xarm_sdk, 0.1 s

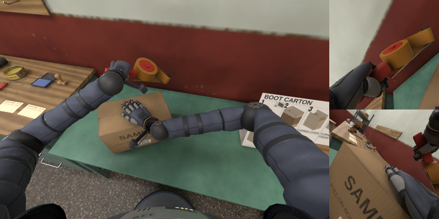R 481 143 908, 32 28 -91, 68 60 42, 30, tips 51 105 74, 27 145 95, 6 154 100, -18 145 95, -40 123 86. L 625 188 1065, 47 28 -84, -88 18 -43, 0, tips 23 -55 112, 21 -44 89, 5 -33 83, -7 -26 76, -18 -28 74. Base. Head 0 52. Camera 124 -1 1462, 62 0 -79, 0 -100 0
right.set_servo_cartesian([480.7, 142.8, 908.1, 155.1, 0.1, 131.1])
right.set_gripper_position(263)
right.move_thumb(51.1, 104.8, 74.3)
right.move_index(27.2, 144.7, 95.3)
right.move_middle(5.7, 154.4, 100.4)
right.move_ring(-18.1, 145.0, 94.8)
right.move_little(-39.9, 122.7, 85.7)
left.set_servo_cartesian([625.2, 187.7, 1064.6, -152.5, 19.7, -91.8])
left.set_gripper_position(0)
left.move_thumb(23.4, -54.9, 111.8)
left.move_index(20.9, -44.3, 88.9)
left.move_middle(5.4, -32.9, 82.8)
left.move_ring(-7.5, -26.3, 76.2)
left.move_little(-18.0, -27.9, 73.9)
base.move(0.0, 0.0, 0.0)
head.move(0.0, 52.0)

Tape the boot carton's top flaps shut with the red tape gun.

right.set_servo_cartesian([480.7, 141.0, 899.8, 157.1, 0.1, 130.8])
right.set_gripper_position(230)
right.move_thumb(51.4, 103.9, 75.8)
right.move_index(25.5, 140.7, 99.8)
right.move_middle(4.1, 148.5, 106.9)
right.move_ring(-18.0, 144.2, 95.5)
right.move_little(-39.4, 122.7, 85.1)
left.set_servo_cartesian([630.2, 151.7, 1080.6, -151.0, 25.7, -102.7])
left.move_thumb(26.4, -75.8, 98.8)
left.move_index(19.8, -38.4, 80.9)
left.move_middle(6.1, -30.1, 81.0)
left.move_ring(-8.0, -25.8, 72.8)
left.move_little(-15.2, -27.6, 69.4)
head.move(0.1, 51.9)
